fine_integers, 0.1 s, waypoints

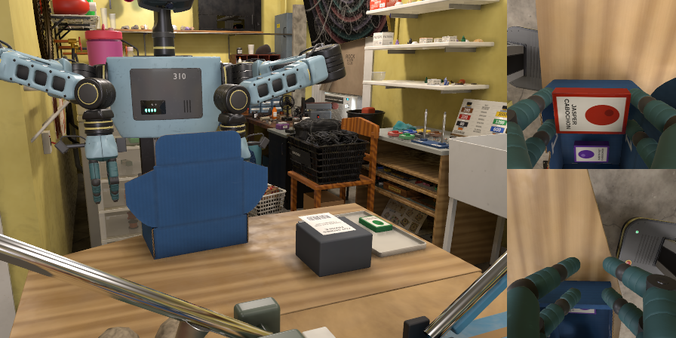R 408 -157 1006, 8 1 -100, -99 -15 -8, 21, tips 19 -19 131, 19 19 131, -19 19 132, -19 -19 131. L 395 137 987, 0 1 -100, 98 18 0, 70, tips 19 43 131, 19 -43 131, -19 -44 131, -19 43 131. Base. Camera 1382 -45 1290, -95 22 -24, 23 97 -1
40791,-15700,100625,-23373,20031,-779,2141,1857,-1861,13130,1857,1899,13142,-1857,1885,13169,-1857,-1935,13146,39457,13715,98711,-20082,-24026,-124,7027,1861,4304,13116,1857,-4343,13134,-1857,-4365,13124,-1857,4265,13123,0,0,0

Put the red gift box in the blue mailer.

40740,-15767,100615,-23282,20154,-629,2107,1857,-1786,13087,1857,1819,13099,-1857,1870,13127,-1857,-1849,13103,41404,3744,97257,-20322,-23894,2,5531,1861,3747,13121,1857,-3409,13123,-1857,-3309,13113,-1857,3238,13105,8,26,-8
